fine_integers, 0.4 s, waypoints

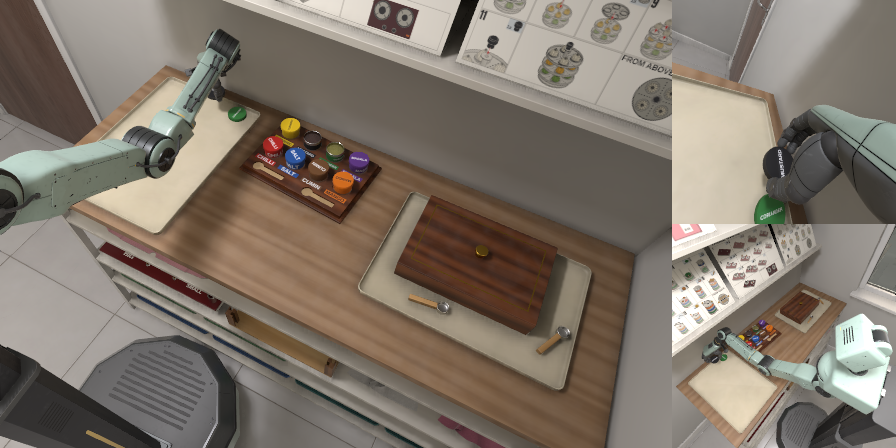R 822 87 90, 2 1 -100, 65 76 2, 53, tips 20 20 149, 31 91 150, 8 92 150, -13 51 69. Base. Camera -111 -641 1075, 53 17 -83, 38 -92 5
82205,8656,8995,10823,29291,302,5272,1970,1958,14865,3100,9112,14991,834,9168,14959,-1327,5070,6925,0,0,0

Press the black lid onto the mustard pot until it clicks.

80925,-6695,9512,14043,27764,780,3777,1972,2649,14785,2997,8820,14894,834,8813,14893,-1324,5099,6889,-1,-1,3
